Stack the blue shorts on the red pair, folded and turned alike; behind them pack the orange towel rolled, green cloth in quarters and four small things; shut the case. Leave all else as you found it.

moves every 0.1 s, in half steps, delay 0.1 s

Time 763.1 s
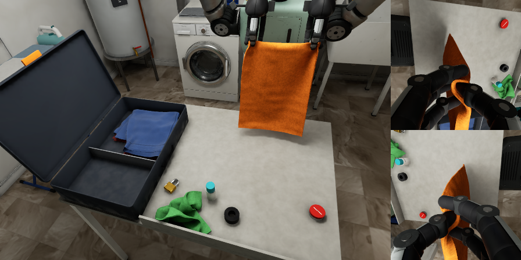C544 R541601465492597476530525592000t500492643i523488641m500510648r477495642e484533527 L588601451492597477470476408001t500509644i523506642m500490647r477503644e668540474

hold
hold
hold
hold
hold
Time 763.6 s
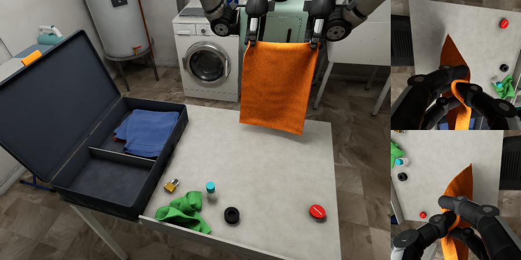C544 R541601465492597476530525592000t500492643i523488641m500510648r477495642e484533527 L588601451492597477470476408001t500509644i523506642m500490647r477503644e668540474

hold
hold
hold
hold
hold
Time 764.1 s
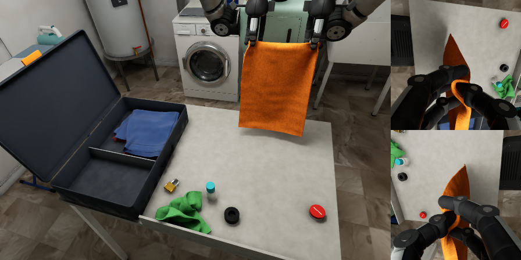C544 R541601465492597476530525592000t500492643i523488641m500510648r477495642e484533527 L588601451492597477470476408001t500509644i523506642m500490647r477503644e668540474

hold
hold
hold
hold
hold
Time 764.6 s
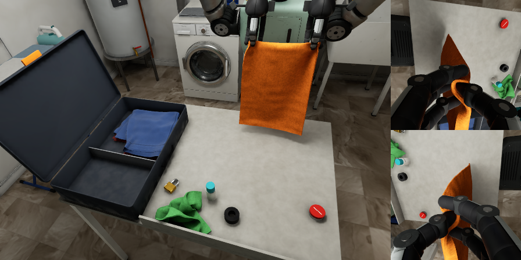C544 R541601465492597476530525592000t500492643i523488641m500510648r477495642e484533527 L588601451492597477470476408001t500509644i523506642m500490647r477503644e668540474

R506512523503500497500 L505510521502500500500
R513526542507500496500 L512524540506500499500
R513536544510500498500 L514536546509500496500
R509540535512500497500 L511540534511500495500
R502542508509500496500 L502542508510500498500
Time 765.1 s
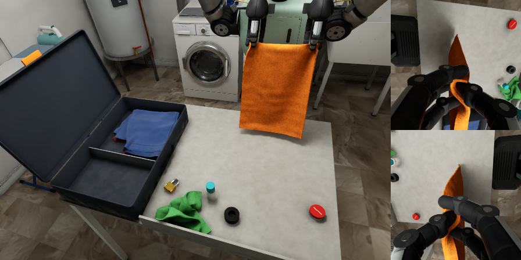C544 R543606472494598481530520593000t500492643i523488641m500510648r477495642e481534525 L590606457494598480469479407001t500509644i523506642m500490647r477503644e670541473

R493540479505500497500e493512473 L493540479506500499500
R486532462504500499500 L488534462504500499500
R485528456 L485528456
R485528458 L485528458e481506476
R486534460 L486534460e481506476
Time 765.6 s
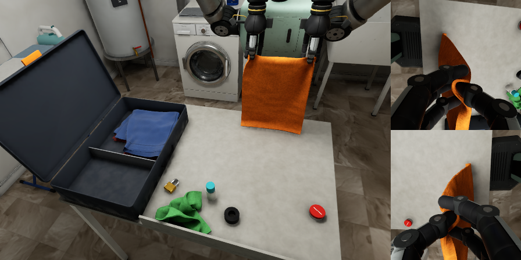C544 R541616466495599486530514594000t500492643i523488641m500510648r477495642e480538517 L588616451495599486469485406001t500509644i523506642m500490647r477503644e667544465

R486538462 L486536462
R486538462 L488538462
R487540464 L489540464
R487540464 L487540466
R487542464 L487540466
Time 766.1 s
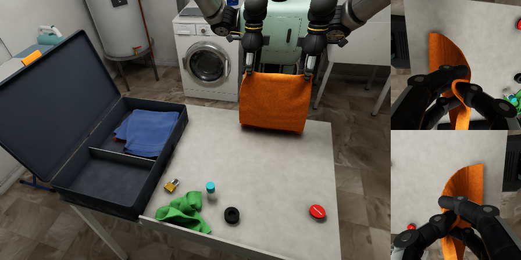C544 R537626455495599486530514594000t500492643i523488641m500510648r477495642e479542508 L584626440495599486469485406001t500509644i523506642m500490647r477503644e662547457

R487540466 L489540464
R487540466e505516472 L489540464
R489540464 L487540464
R489540464 L487540464e478514477
R487540464496500501500 L488540462498500500500
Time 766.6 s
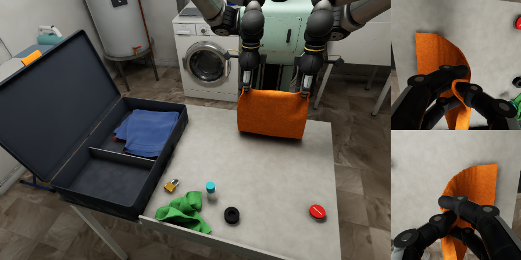C544 R534638445495599486530514594000t500492643i523488641m500510648r477495642e480546500 L581638430495599486469485406001t500509644i523506642m500490647r477503644e657552449

R486540462 L489538464
R487538464 L487538464496500501500
R487540464 L487540464
R487538464496500501500 L487538464
R487538464 L489538464
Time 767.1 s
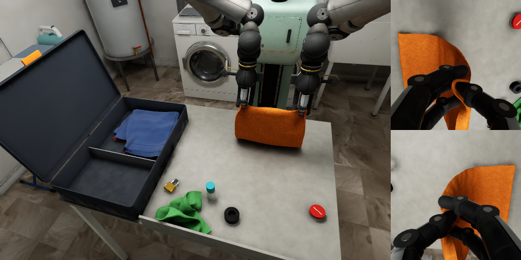C544 R530649434495599485530516594000t500492643i523488641m500510648r477495642e480553492 L577649419495599485469484406001t500509644i523506642m500490647r477503644e651557443

R489538464 L489538464496500501500
R486540462498500500500 L487540464e478520479
R486540462496500501500 L486540462e476520479
R487540464 L488538462498500500500e478522479
R488538462496500501500 L489538464496500501500e478526479
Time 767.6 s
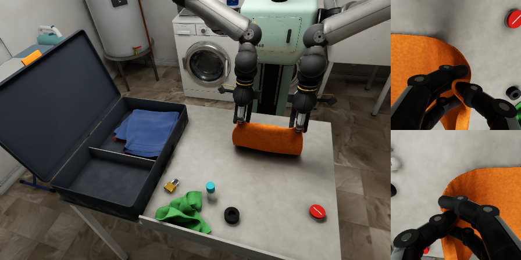C544 R527660423494598483530517594000t500492643i523488641m500510648r477495642e482560484 L574660408495598483469483406001t500509644i523506642m500490647r477503644e645562437

R486538462 L487538464e479526481
R488538462 L486538462e477526481
R486540462496500499500 L486538462496500501500e475526482
R486538462 L486540462
R487538464496500501500 L489540464
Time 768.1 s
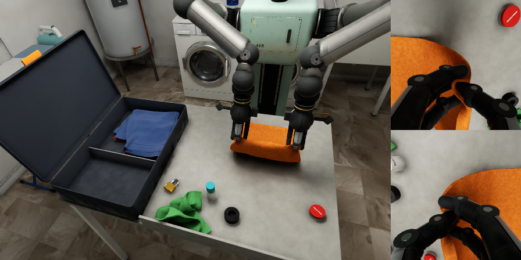C544 R523671412494598482530519593000t500492643i523488641m500510648r477495642e484567477 L570671397494598482469481407001t500509644i523506642m500490647r477503644e639569432

R489538464 L489538464497500503500
R489540464496500501500e508544473 L489538464
R489538464496500501500e504548474 L487538464496500501500e477540481
R486538462496500501500 L486538462e480552478
R486538462496500501500 L486538462496500501500e479546483
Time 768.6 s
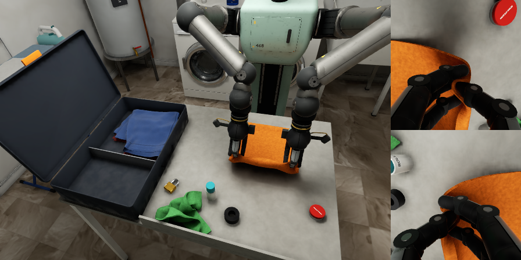C544 R520682401493598480530521593000t500492643i523488641m500510648r477495642e486577471 L567682386493598480469478407001t500509644i523506642m500490647r477503644e633578427

R488538462496500501500e509552477 L486538462
R488536462496500501500e507558478 L488536460496500501500
R484534461496500501500e515548480 L487534458496500501500
R485532456496500501500 L485532456496500501500
R486528454494500501500 L485528456494500501500e473546491
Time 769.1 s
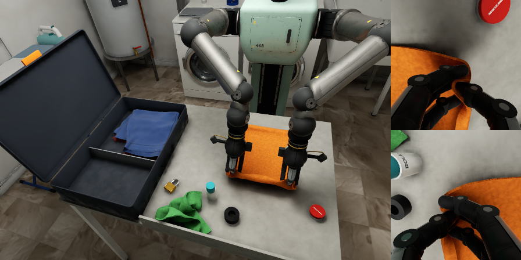C544 R516693390493597477530524592000t500492643i523488641m500510648r477495642e489589465 L563693375493597477469476408001t500509644i523506642m500490647r477503644e626588424

R486526454492500502500e521546484 L485526456493500504500e477550490
R484524455492500502500e521550484 L486524454493500504500
R485520456492500502500e523546486 L485520456492500502500
R491510473 L489510474
R496502493 L496502493
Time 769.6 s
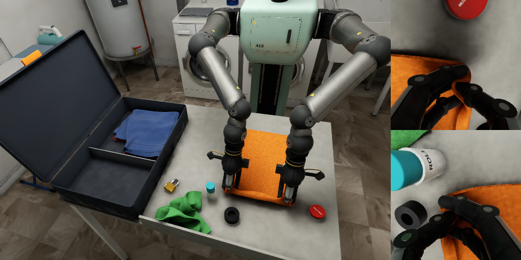C544 R512700377491596473530529591000t500492643i523488641m500510648r477495642e494600461 L559700362491596473470471409001t500509644i523506642m500490647r477503644e620598422

hold
hold
hold
hold
R498500500 L500498500
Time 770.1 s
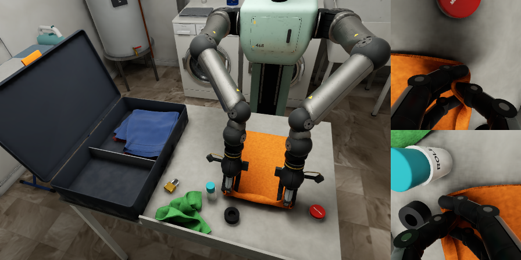C544 R511701375491595472529530591000t500492643i523488641m500510648r477495642e495601461 L558701361491596472470470409001t500509644i523506642m500490647r477503644e619598422

R498500500 L500498500
L500500500
hold
L500498502
hold
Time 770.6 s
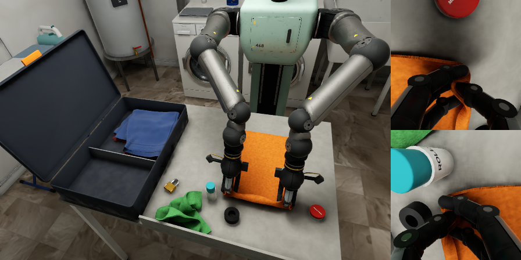C544 R511701375491596472530530591000t500492643i523488641m500510648r477495642e495601461 L558701360491596472470471409001t500509644i523506642m500490647r477503644e618599422

R501496506496500501500 L501494506496500501500
R503492512489500505500 L503490512489500505500
R504488517481500507500 L505488519481500507500
R505490521479500505500e458500515 L507492521479500507500e546508494
R506496523479500505500e462512512 L505496521479500507500e544518495
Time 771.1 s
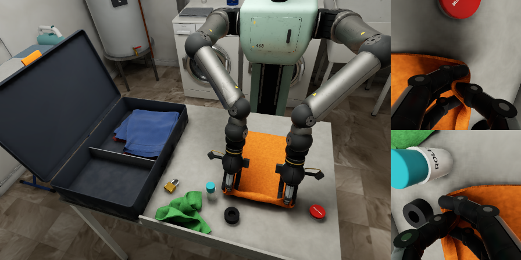C544 R512699377488592463528539588000t500492643i523488641m500510648r477495642e491599463 L559700362488592463471461413001t500509644i523506642m500490647r477503644e624597422

R505502521479500507500 L507502521479500505500e536516497
R507504521479500505500 L505502521479500505500
R506504523481500505500 L506504523479500507500
R506504523481500505500 L506506523481500507500
R506508523479500507500 L508508523479500507500
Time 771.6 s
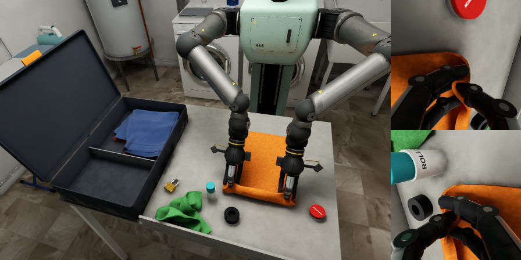C544 R513700382483583446526556579000t500492643i523488640m500510648r477495642e482599466 L560700367482582446474443422001t500509644i523507642m500490647r477503643e634599421

R505508519483500506500 L505508519483500506500e516522498
R503504512 L503504512e510520498
hold
hold
hold
R501496504502500500500t500517490i500501500m500483492r500499499 L501496504502500500500t500479487i500501499m500516493r500504497
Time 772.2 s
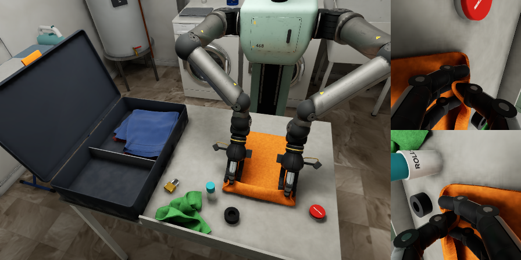C544 R514701385480577439524564573000t500492643i523488640m500510648r477495642e481600466 L561701370480577439477436427001t500509644i523507642m500490647r477503643e638602421

R501494504504500499500t500507496i500512504m500493496r500508502 L501494504504500499500t500491494i500491502m500506497r500494500
Rt500493501i500523505m500505498r500520504 Lt500506499i500480504m500495499r500484502
Rt500486502i500527505m500509499 Lt500513501i500475505m500490500r500479504
R501496506504500499500t500484503m500510499r500520503 L500494506503500497500t500514501i500476503m500491499r500479503
R503494512507500496500t500488502i500514502m500507500r500511501 L503492512507500496500i500486501m500492500r500489501
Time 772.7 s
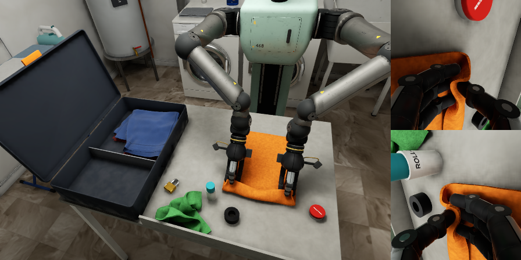C544 R514701385480578440524563574008t500488643i523506645m500514646r477509645e481600466 L562701370480578440476437426009t500513644i523492645m500486646r477491645e638602421

R504494517509500496500t500495501m500503500 L504494517510500498500t500505500i500495500m500497500r500496500
R506498525512500497500 L506496523510500498500t500501500
R509498529512500497500 L507496529511500495500m500501500
R510496530514500497500 L510496530513500495500
R510494530515500494500 L510494530515500496500
